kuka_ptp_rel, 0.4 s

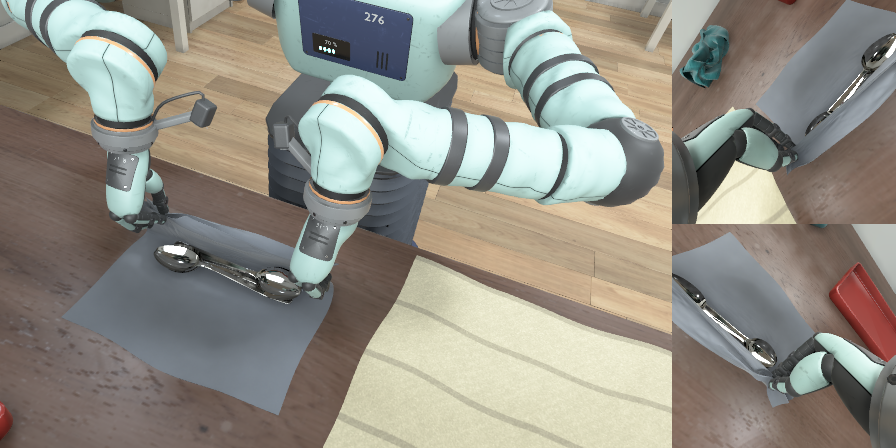R joints 102 53 -71 96 120 -107 100, 547 -99 66, -47 0 -88, 88 0 -47, 0, tips 12 29 105, 16 41 105, 5 41 106. L joints 93 53 -59 99 119 -116 103, 544 117 67, -46 0 -89, -89 0 46, 0, tips 14 -34 104, 18 -44 105, 3 -39 105. Torso joints 122. Base. Camera 905 238 519, -69 -21 -70, -37 92 9

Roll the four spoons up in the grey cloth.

R: PTP_REL {A1 0.60, A2 -2.59, A3 -0.33, A4 -7.48, A5 3.93, A6 -2.02, A7 -3.92}
R: GRIP(0.3)
L: PTP_REL {A1 1.44, A2 -2.59, A3 -0.83, A4 -7.68, A5 3.59, A6 -1.78, A7 -3.56}
